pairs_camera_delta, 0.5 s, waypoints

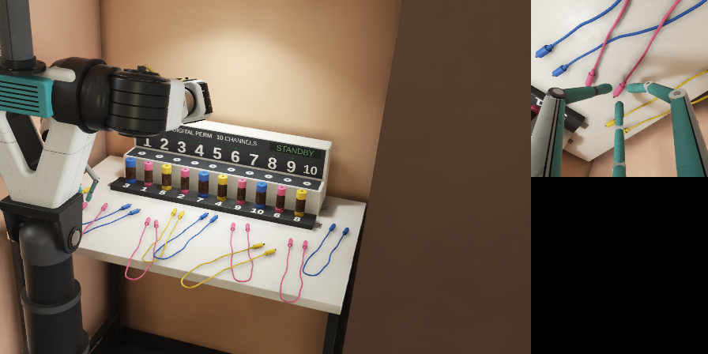R -541 60 1693, 0 77 64, -99 -9 11, 27, tips 0 -20 199, 17 10 199, -17 10 199. Base. Camera 864, 8 -90 -43

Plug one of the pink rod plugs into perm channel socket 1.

position x=-7 y=+34 z=+23 thumb thumb_x=+0 thumb_y=+0 thumb_z=+0 index index_x=+0 index_y=+0 index_z=+0 middle middle_x=+0 middle_y=+0 middle_z=+0
